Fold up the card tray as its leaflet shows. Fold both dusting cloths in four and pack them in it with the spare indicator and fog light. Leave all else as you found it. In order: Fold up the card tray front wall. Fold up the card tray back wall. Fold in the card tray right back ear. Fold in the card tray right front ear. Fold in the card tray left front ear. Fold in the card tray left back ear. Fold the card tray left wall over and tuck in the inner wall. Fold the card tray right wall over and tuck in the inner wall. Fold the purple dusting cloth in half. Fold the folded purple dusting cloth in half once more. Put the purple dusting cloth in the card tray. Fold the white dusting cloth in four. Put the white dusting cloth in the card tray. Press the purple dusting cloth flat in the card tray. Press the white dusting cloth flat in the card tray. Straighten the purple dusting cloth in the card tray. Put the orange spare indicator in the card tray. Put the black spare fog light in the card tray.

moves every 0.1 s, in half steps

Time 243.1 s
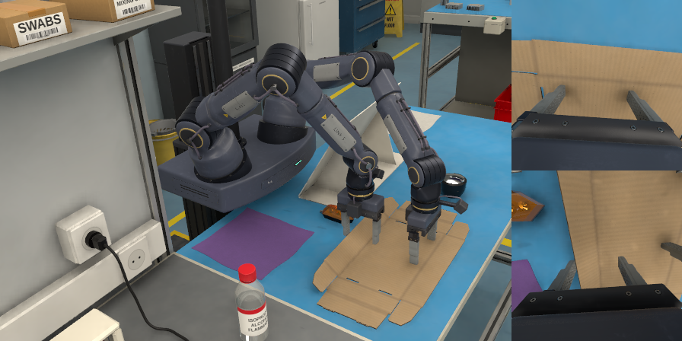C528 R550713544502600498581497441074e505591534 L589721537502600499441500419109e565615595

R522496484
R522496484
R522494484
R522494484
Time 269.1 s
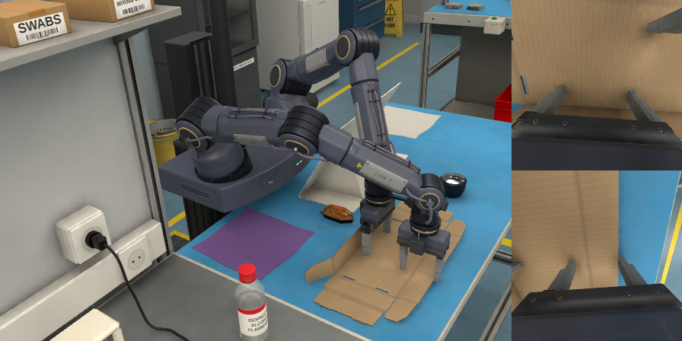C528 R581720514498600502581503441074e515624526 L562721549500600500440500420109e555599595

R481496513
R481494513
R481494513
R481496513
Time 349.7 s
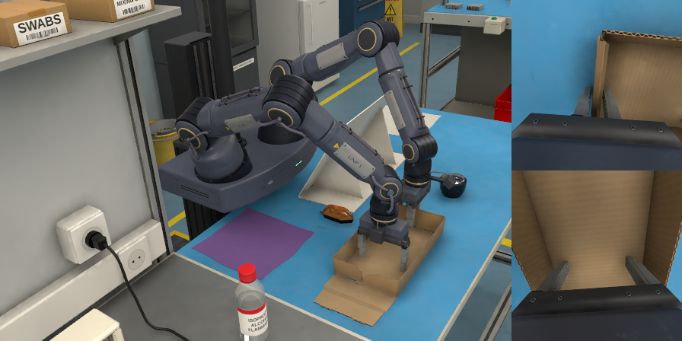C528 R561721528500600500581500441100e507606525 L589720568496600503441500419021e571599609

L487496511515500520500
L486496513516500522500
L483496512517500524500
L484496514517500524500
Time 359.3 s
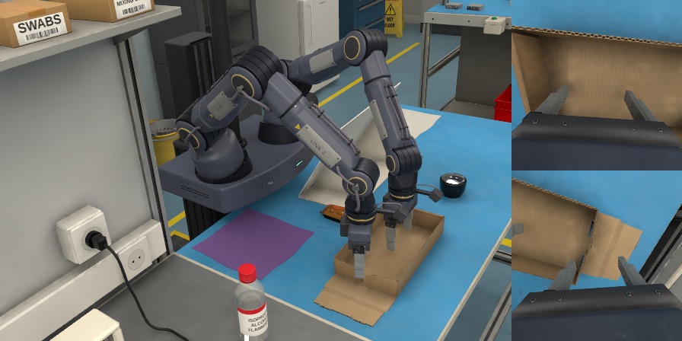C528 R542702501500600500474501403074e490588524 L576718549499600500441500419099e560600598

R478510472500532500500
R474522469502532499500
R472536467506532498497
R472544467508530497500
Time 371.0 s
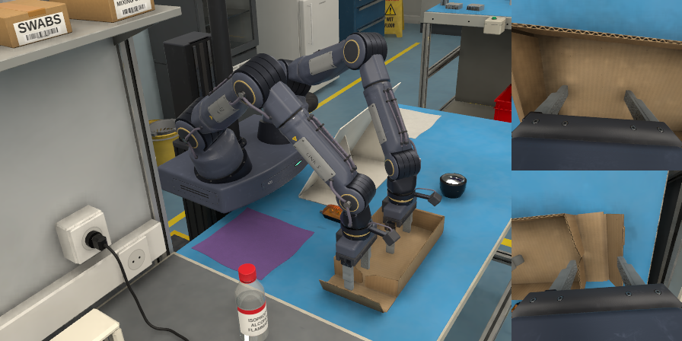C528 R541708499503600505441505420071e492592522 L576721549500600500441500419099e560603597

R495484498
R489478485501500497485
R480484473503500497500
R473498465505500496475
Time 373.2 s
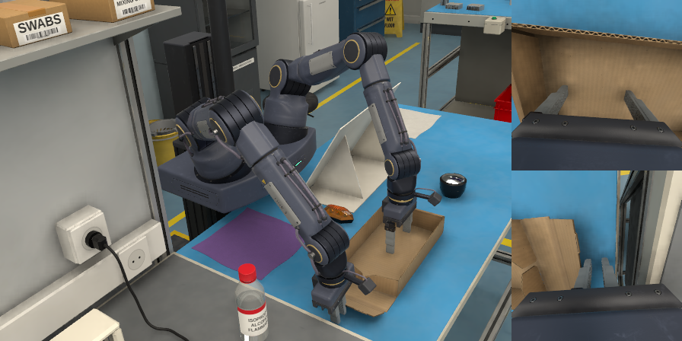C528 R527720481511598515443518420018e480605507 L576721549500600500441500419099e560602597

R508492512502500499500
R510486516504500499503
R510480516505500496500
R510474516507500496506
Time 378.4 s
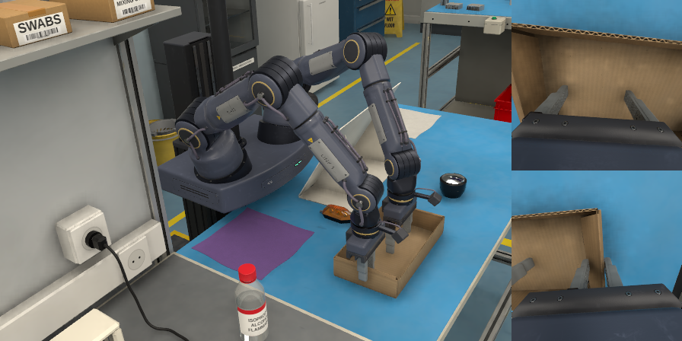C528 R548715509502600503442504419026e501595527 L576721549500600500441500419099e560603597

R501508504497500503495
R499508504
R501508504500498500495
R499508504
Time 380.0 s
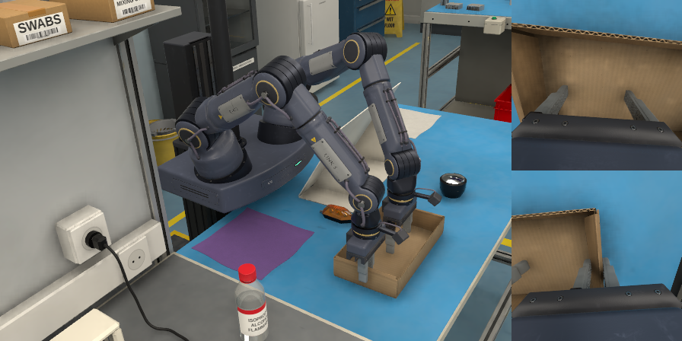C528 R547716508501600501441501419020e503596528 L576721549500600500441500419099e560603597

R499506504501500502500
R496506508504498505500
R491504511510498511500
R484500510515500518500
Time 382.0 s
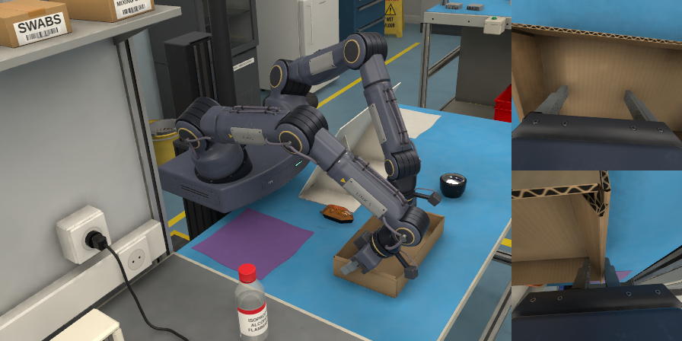C528 R537714517447575539442501419022e513623525 L576721549500600500441500419099e560602597

hold
hold
R496504499501500502497
R495504498
R495504498498500501500
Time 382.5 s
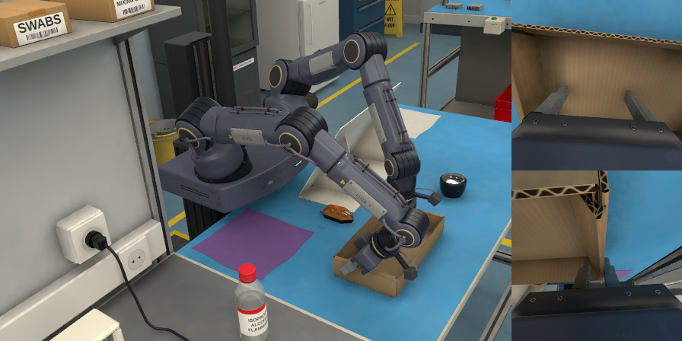C528 R536714517446574540442502419021e513624524 L576721549500600500441500419099e560602597

hold
R495504498
hold
hold
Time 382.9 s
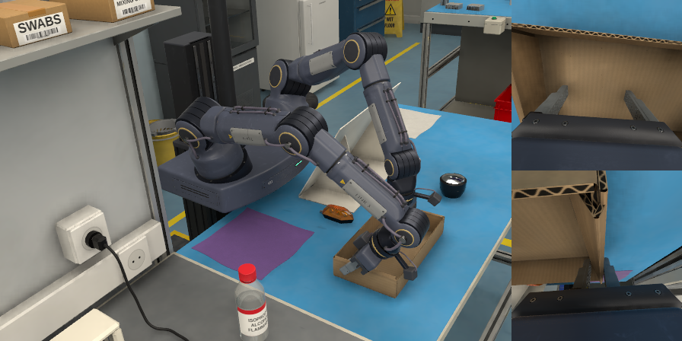C528 R536715517446574540441502419020e513624524 L576721549500600500441500419099e560602597

hold
hold
R495504498498500501490
R495504498498500501490
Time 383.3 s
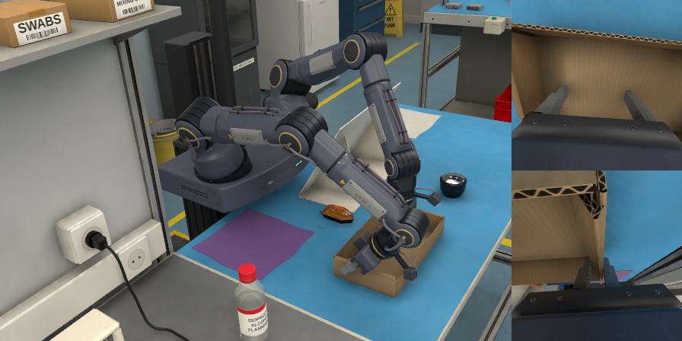C528 R536715517446574540441502419020e513624524 L576721549500600500441500419099e560602597

R495504498498500501490
R496502499498498501491
R496502499498498501491
R496502499500500500492
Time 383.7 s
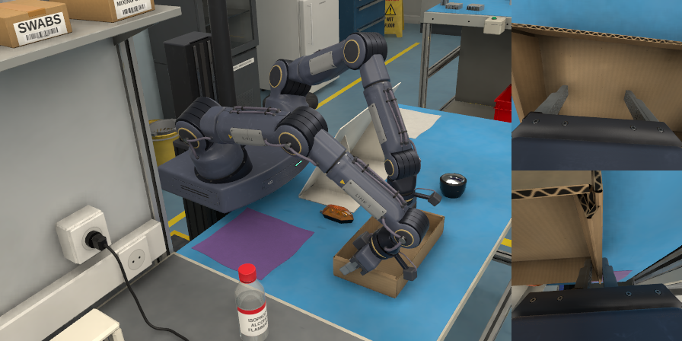C528 R536715516446574540441501419016e513624524 L576721549500600500441500419099e560602597

R496502499500500500492
hold
hold
hold
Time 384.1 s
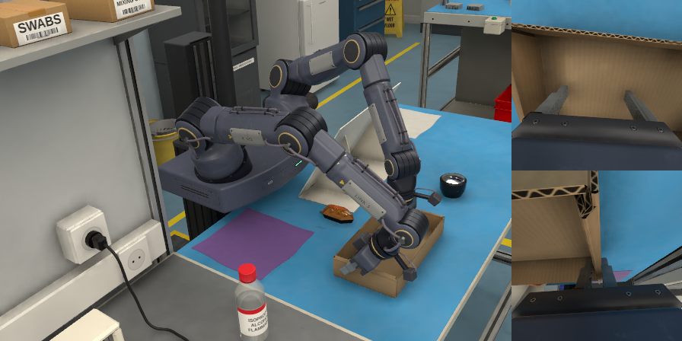C528 R536715516447574540441502419015e513624524 L576721549500600500441500419099e560602597

hold
hold
hold
hold
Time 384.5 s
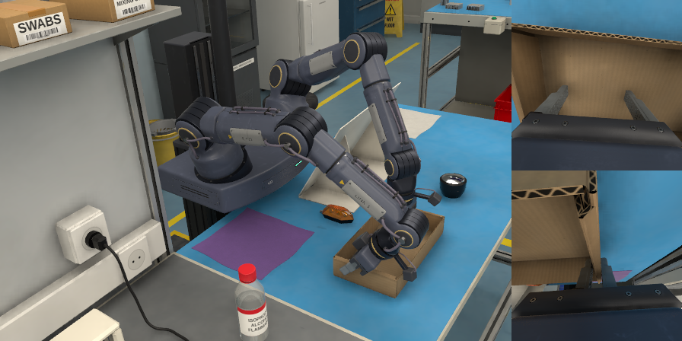C528 R536715516447574540441502419014e513624524 L576721549500600500441500419099e560602597

hold
hold
hold
R499502503
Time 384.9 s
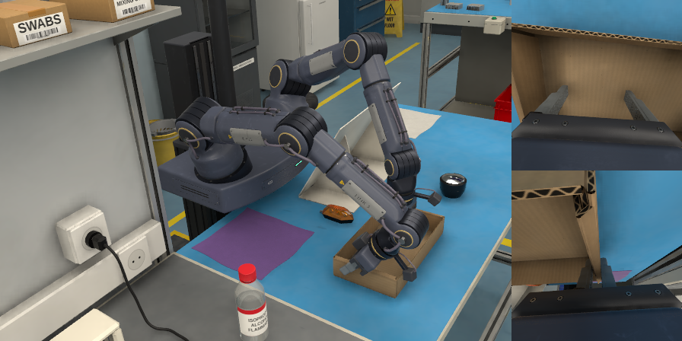C528 R536715516446574540441501419013e513624524 L576721549500600500441500419099e560602597

hold
hold
hold
hold
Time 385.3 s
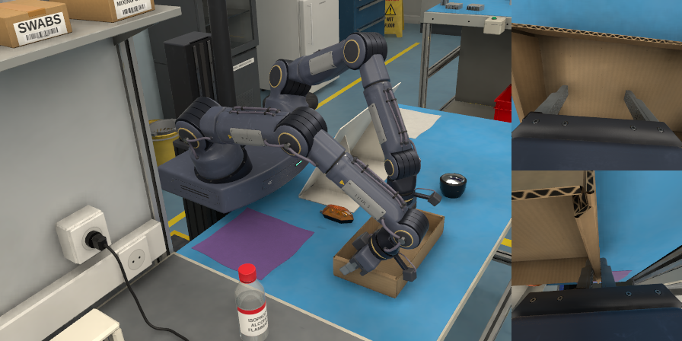C528 R536715516446574540441501419012e513624524 L576721549500600500441500419099e560602597

hold
R499502504500498500490
hold
hold
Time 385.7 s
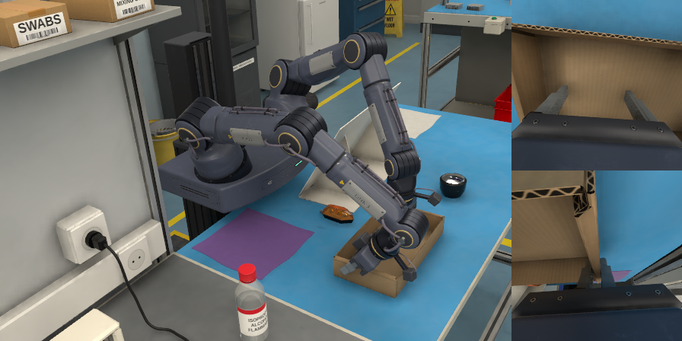C528 R536715516446574540441501419012e513624524 L576721549500600500441500419099e560602597

hold
R499502504500500500500
hold
hold
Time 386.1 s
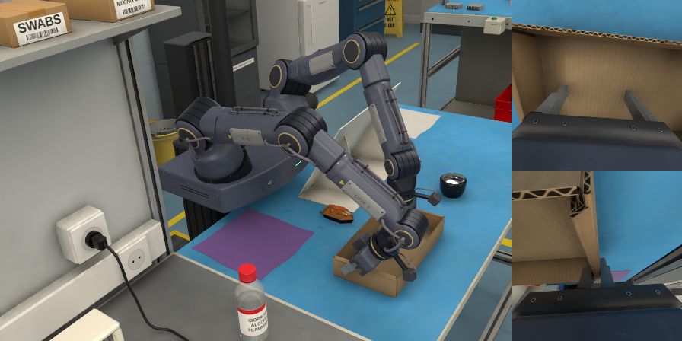C528 R535715516446574540441501419010e513624524 L576721549500600500441500419099e560602597

hold
hold
hold
hold
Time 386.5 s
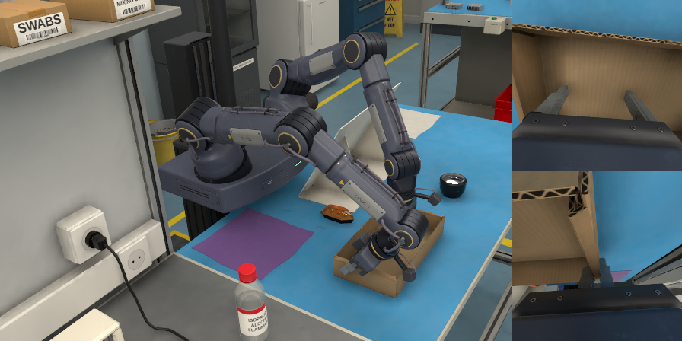C528 R535715516446574540441501419009e513624524 L576721549500600500441500419099e560602597

hold
hold
hold
hold
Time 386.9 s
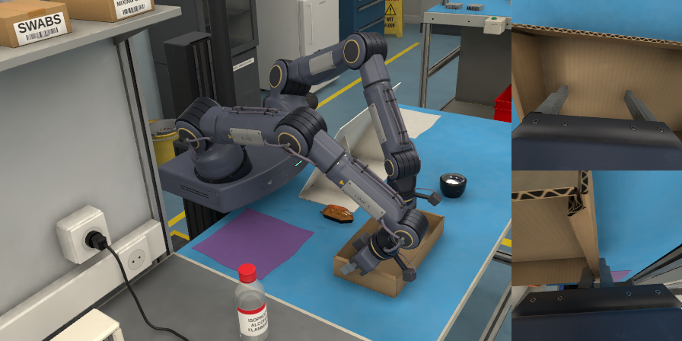C528 R535715516446574540441501419009e513624524 L576721549500600500441500419099e560602597

hold
hold
hold
R500502506500498500506
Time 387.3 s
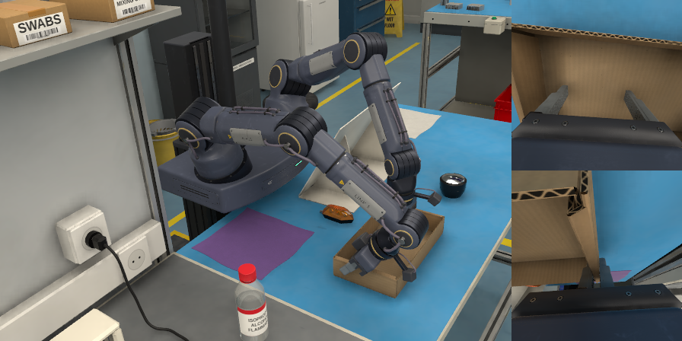C528 R535715516446574540441501419009e513624524 L576721549500600500441500419099e560602597

R500506506
R500512506
R499518509
R499524509502498499506 L496526506
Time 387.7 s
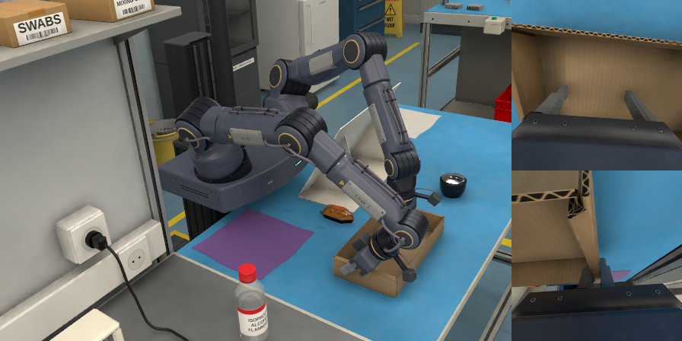C528 R535715516446574540441500419010e513625524 L576721549500600500441500419099e560602597

R499526509501498497506
R499526509499500498500
R497526510
R497526510
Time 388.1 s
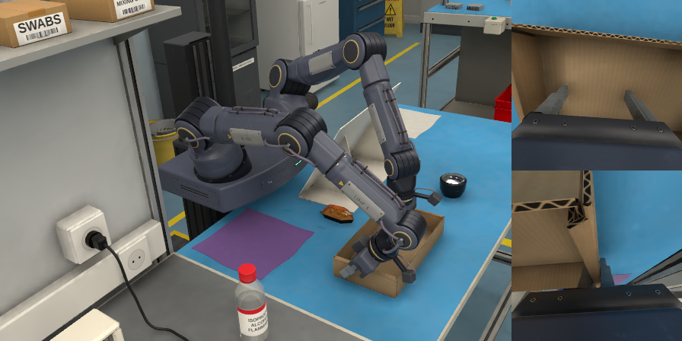C528 R535717516447576538441500419010e513625524 L576721549500600500441500419099e560603597

R495526510 L496526506501500502500
R496526512
R494526513
R494528513
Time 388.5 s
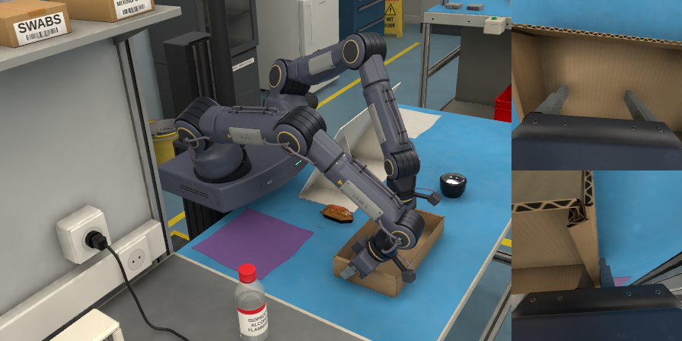C528 R536718515449578537442500419010e513624524 L576721549500600500441500419099e560603597

hold
R492528513510502509506
hold
R492528513
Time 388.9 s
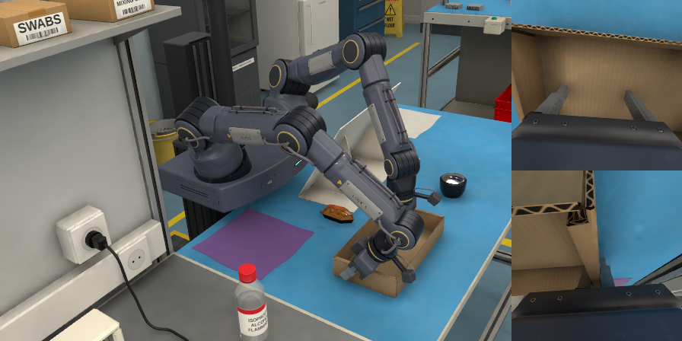C528 R536719515450578536442500419010e513624524 L576721549500600500441500419099e560603597

R492530513
hold
hold
R491528516
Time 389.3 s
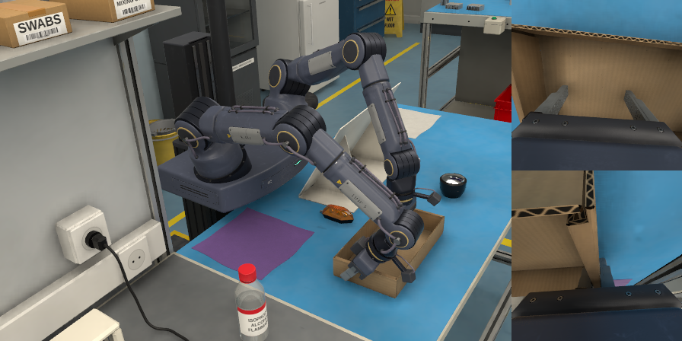C528 R536719515450579536442500419010e513624524 L576721549501600500441500419099e560603597

hold
R491530516
hold
hold
hold
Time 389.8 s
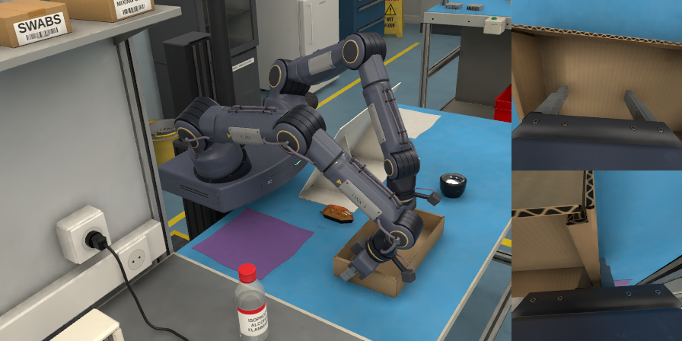C528 R536719515451579536442500419010e513623524 L576721549501600500441500419099e560603597

R491528516511500513518
hold
hold
hold
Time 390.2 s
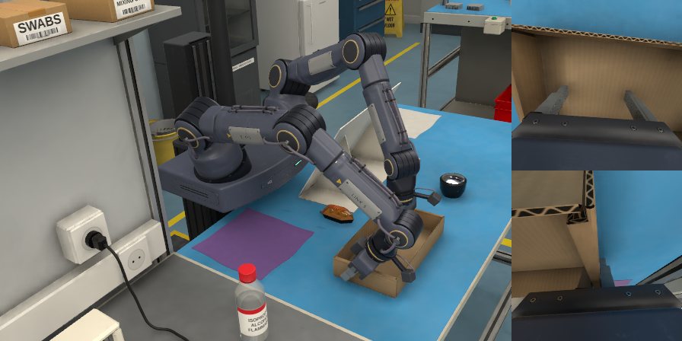C528 R536719515451580535442500419010e513623524 L576721549501600500441500419099e560603597

hold
R488528515
R488526515
R488522515
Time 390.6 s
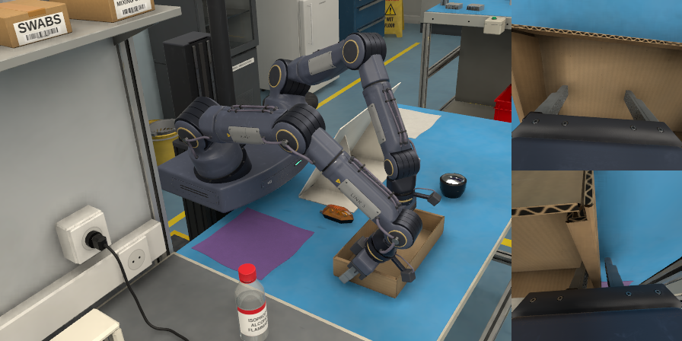C528 R536719515452580536441501419028e512623524 L576721549501600500441500419099e560603597

R488516515
R488510515
R488502515
R487496513
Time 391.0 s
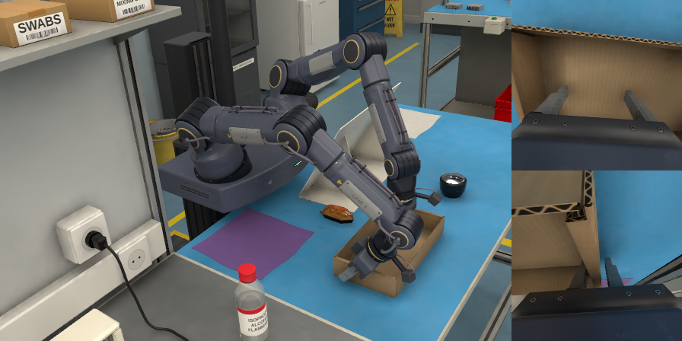C528 R536718516450578537441501419028e513623524 L576721549500600500441500419099e560603597

R489490512 L496524506
R493488511504500507500 L496516506500502500500
R498480505501502502503 L496504506500506500497
R501460502497506497500 L496482506500510500500
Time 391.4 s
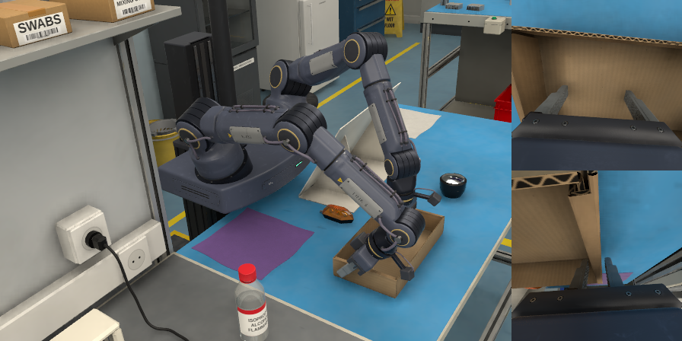C528 R535716517448576539441501419028e512621524 L576721549500600500440500420099e560602597

R503442501494508494505 L496456506501514502494
R503428501492512490500 L499432503500516500500
R500428500490516489503 L499426504500518500500
R491444499488522489500 L496426501500520500497
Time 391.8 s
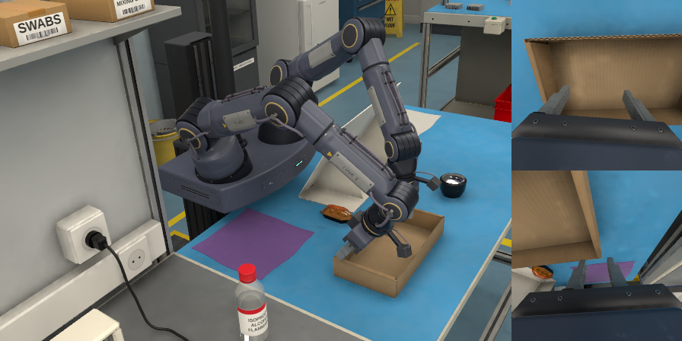C528 R535700516458582538433500426036e507606525 L576707550500600500430500428090e559594602

R481464500487526492500 L488434502500522500493
R472482499485530493500 L475452502500526500500
R468494500485530494503 L463472502500530500496
R466500501487530494500 L456490502500532500500
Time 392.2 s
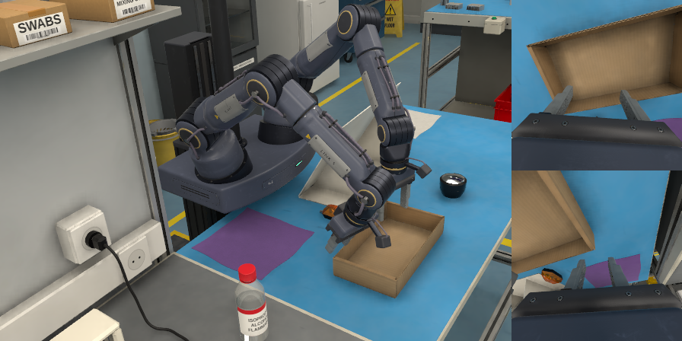C528 R530697516471588537418497442039e498594525 L570698550500600500417500444082e557587607

R467500503487530494500 L456498502500532500496
R467498503485532494500 L452500502500532500500
R468498500485530494503 L452500502500530500497
R468498500485530494500 L454500503500530500500
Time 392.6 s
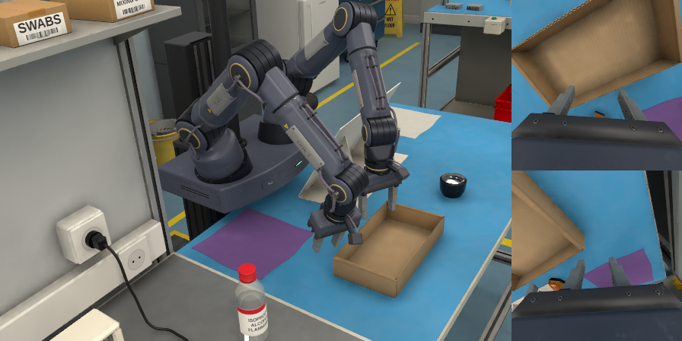C528 R523697516483593533407496462042e490585526 L560698550500600500407500464075e555585606

R468498500487530494500 L454500503500532500496
R468498500487530494500 L453498503500532500500
R466500499486530496503 L453500503500532500496
R466498501486532496500 L453500503500532500500
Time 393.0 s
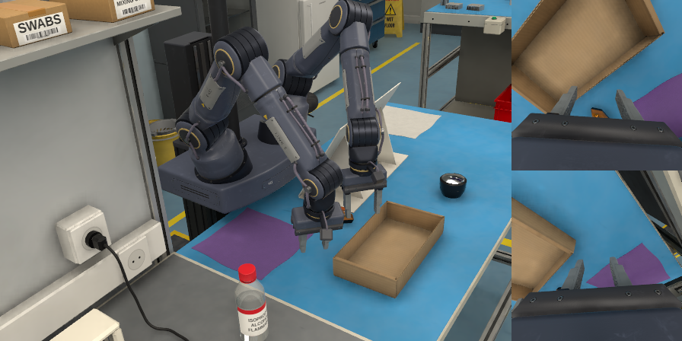C528 R516697516493596527401497485045e484578529 L551698550500600500401500487067e552584606

R467498503485532494500 L453502505501532502497
R465502503486530496500 L455504509501530502500
R462508507487530498500 L454510514500530500497
R460512512489532499500 L453512516498532501500
